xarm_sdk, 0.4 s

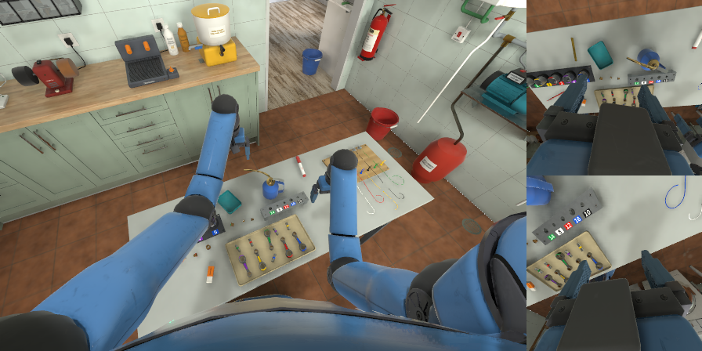R 477 -295 1026, 0 0 -100, 0 -100 0, 94. L 637 45 1129, 0 0 -100, 0 -100 0, 94. Base. Camera 102 -7 1757, 57 -6 -82, -11 -99 0
right.set_servo_cartesian([477.2, -294.6, 1025.6, 180.0, 0.0, 0.0])
right.set_gripper_position(850)
left.set_servo_cartesian([636.7, 44.7, 1128.7, 180.0, 0.0, 0.0])
left.set_gripper_position(850)
base.move(0.0, 0.0, 0.0)

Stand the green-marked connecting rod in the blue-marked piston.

right.set_servo_cartesian([476.8, -294.9, 994.4, 180.0, 0.0, 0.0])
left.set_servo_cartesian([636.5, 44.0, 1097.8, 180.0, 0.0, 0.0])
base.move(-0.3, -0.2, 0.0)
